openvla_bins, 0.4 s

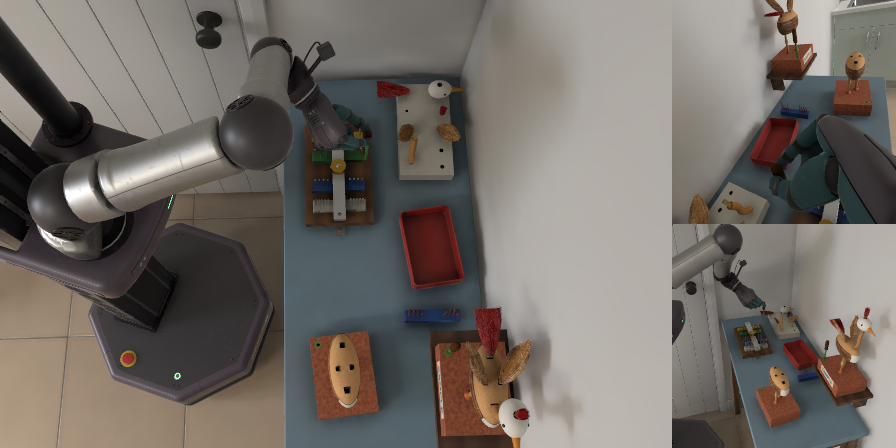R 59 -173 1270, 73 11 68, 13 94 -30, 3, tips 15 33 124, 16 57 126, 6 45 63, -10 42 56, -22 42 51. Base. Camera 2178, 0 -31 -95

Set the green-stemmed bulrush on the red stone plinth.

101 194 106 129 143 174 1 128 128 128 128 128 128 128 128 128 128 128 128 128 128 128 128 128 128
